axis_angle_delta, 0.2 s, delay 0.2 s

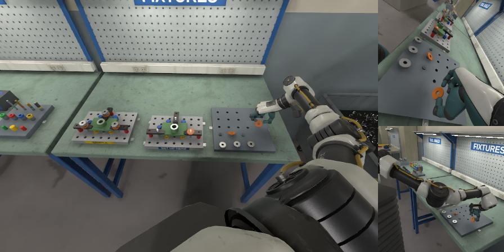R 345 -622 921, 0 0 -100, 71 70 0, 16, tips 16 24 107, 18 66 107, 6 45 66, -10 42 59, -21 41 53. Base. Head -30 50. Camera 59 -46 1535, 56 -32 -77, -50 -87 0

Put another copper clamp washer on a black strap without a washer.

position: 2.9 6.9 5.6; rotation: 0.00 0.07 1.00 1.0; gripper: 0.9; thumb: 0.1 0.5 -0.1; index: 0.0 -0.5 0.0; middle: 0.0 -0.1 0.8; ring: 0.0 -0.1 0.7; little: 0.0 -0.2 0.6
base: 0.0 0.0 0.0
